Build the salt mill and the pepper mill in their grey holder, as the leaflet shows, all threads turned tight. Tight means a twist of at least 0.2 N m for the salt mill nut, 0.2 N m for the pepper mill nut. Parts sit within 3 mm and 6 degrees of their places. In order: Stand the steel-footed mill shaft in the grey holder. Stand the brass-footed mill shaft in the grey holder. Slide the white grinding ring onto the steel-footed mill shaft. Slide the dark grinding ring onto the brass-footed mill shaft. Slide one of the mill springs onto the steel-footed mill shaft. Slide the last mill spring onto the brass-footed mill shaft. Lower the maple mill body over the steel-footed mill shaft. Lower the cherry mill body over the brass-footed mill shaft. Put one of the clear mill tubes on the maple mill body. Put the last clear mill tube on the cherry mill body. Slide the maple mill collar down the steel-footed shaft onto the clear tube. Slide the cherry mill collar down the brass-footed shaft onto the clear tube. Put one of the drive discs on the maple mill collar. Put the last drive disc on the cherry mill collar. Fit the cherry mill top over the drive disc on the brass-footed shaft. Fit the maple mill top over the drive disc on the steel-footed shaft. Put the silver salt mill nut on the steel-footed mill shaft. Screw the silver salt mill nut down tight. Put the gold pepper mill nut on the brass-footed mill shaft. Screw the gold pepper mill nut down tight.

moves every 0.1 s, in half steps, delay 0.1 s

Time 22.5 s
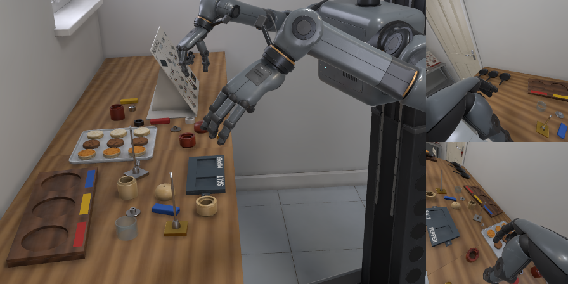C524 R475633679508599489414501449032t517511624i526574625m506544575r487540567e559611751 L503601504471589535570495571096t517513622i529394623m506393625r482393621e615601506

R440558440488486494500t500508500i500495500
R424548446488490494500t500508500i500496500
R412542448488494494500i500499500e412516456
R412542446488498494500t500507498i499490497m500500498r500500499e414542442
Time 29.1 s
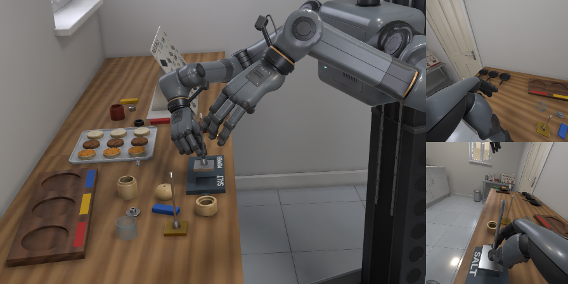C524 R481666600544589488474500403000t524542623i525559622m506544575r487540567e516633702 L503602504471589535570495571096t517513622i529394623m506393625r482393621e615601506

R502528492
R502518498
R500512502500500500500
hold
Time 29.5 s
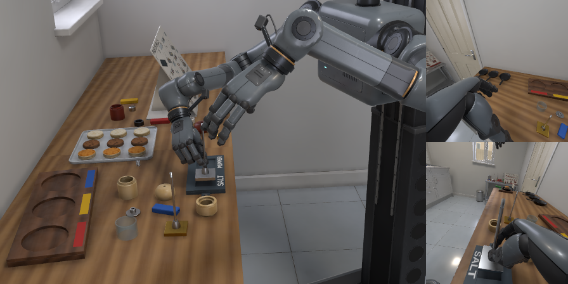C524 R481671599544589489476500403000t524542623i525559622m506544575r487540567e516635700 L503601504471589535570495571096t517513622i529394623m506393625r482393621e615601506

R500500500
hold
hold
hold
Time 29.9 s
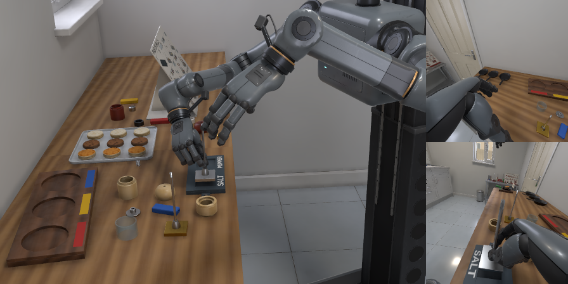C524 R481672599544589489476500403000t524542623i525559622m506544575r487540567e516635700 L503602504471589535570495571096t517513622i529394623m506393625r482393621e615601506

hold
R504502508494500508500
R506504514488500514500
R506508516486500516500
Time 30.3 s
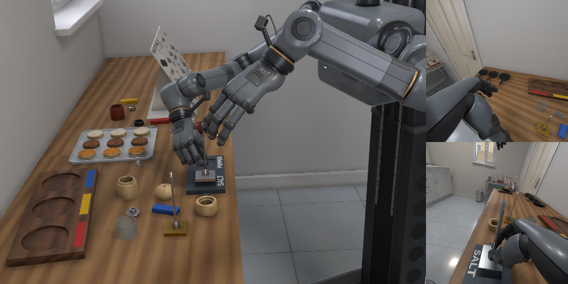C524 R481672600539591485476495403000t524542623i525559622m506544575r487540567e518636703 L503602504471589535570495571096t517513622i529394623m506393625r482393621e615601506

R504508512490500512500
R502508508494500506500
R500508502
R502504500
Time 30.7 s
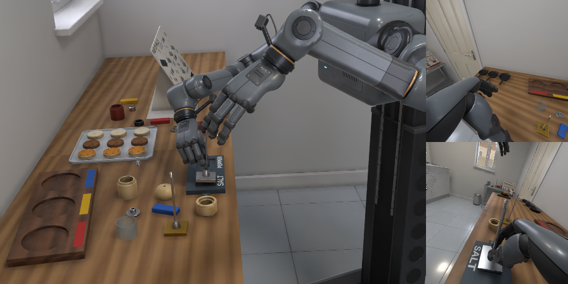C524 R481674602534592480477488404000t524542623i525559622m506544575r487540567e521638707 L503601504471589535570495571096t517513622i529394623m506393625r482393621e615601506

R504500502
R504498506
R506498506
R504500504502500500500
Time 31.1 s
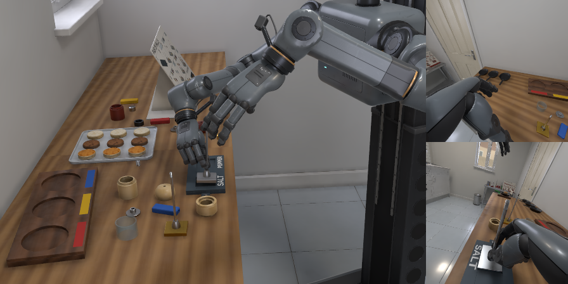C524 R482675602534592481477488403000t524542623i525559622m506544575r487540567e522638708 L503601504471589535570495571096t517513622i529394623m506393625r482393621e615601506

R500502502504500498500
R498502498506500494500
R496500494508500490500
R494500492512500488500
